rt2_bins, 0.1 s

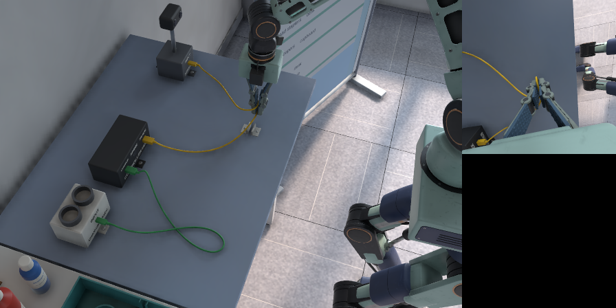R 501 -132 68, 0 -1 -100, -100 -1 0, 3. Base. Camera 316 782 1077, 17 -59 -79, -96 -28 0

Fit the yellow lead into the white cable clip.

0 131 127 126 128 128 149 252 128 128 128
